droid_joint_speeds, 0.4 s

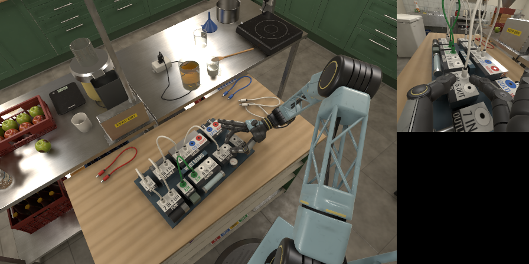R joints 71 66 14 96 43 75 -70, 505 -347 99, 44 84 -32, 89 -44 5, 27, tips 0 -27 176, 30 124 157, 0 24 178, -30 124 158. Torso joints 654. Base. Camera 194 151 1087, 40 -39 -83, -76 -65 -7

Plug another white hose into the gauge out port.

[-0.41, -0.04, -0.13, -0.48, -0.69, 0.29, 0.06, 0.83, 0.000, 0.000, 0.000, 0.000, 0.000, 0.000, 0.000, 0.000, 0.000, 0.000, 0.000, 0.000, 0.000, 0.000, 0.000, 0.000]
